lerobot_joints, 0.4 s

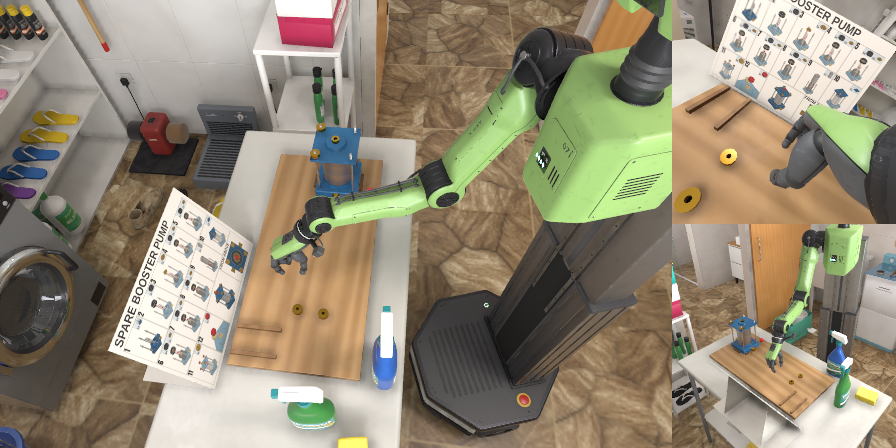R joints 23 0 67 -56 17, 613 -147 95, -3 18 -98, 97 -24 -7, 24, tips 15 20 124, 15 73 125, 7 44 74, -10 40 66. Torso joints 909. Base. Camera 532 426 1169, -5 -54 -84, -98 19 -7
{"j1.pos": 22.9, "j2.pos": 0.1, "j3.pos": 67.3, "j4.pos": -55.9, "j5.pos": 17.2, "grip.pos": 25, "thumb_x.pos": 15.1, "thumb_y.pos": 19.7, "thumb_z.pos": 124.5, "index_x.pos": 14.9, "index_y.pos": 73.5, "index_z.pos": 125.5, "middle_x.pos": 6.6, "middle_y.pos": 43.7, "middle_z.pos": 74.2, "ring_x.pos": -9.8, "ring_y.pos": 40.1, "ring_z.pos": 65.5, "t1.pos": 908.7, "forward.pos": 0.0, "left.pos": 0.0, "turn_left.pos": 0.0}

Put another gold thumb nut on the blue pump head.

{"j1.pos": 24.1, "j2.pos": -6.1, "j3.pos": 59.0, "j4.pos": -46.2, "j5.pos": 5.9, "grip.pos": 25, "thumb_x.pos": 15.2, "thumb_y.pos": 19.4, "thumb_z.pos": 124.5, "index_x.pos": 14.7, "index_y.pos": 73.5, "index_z.pos": 125.4, "middle_x.pos": 6.5, "middle_y.pos": 43.9, "middle_z.pos": 73.6, "ring_x.pos": -9.8, "ring_y.pos": 39.8, "ring_z.pos": 64.8, "t1.pos": 908.7, "forward.pos": 0.0, "left.pos": 0.0, "turn_left.pos": 0.0}
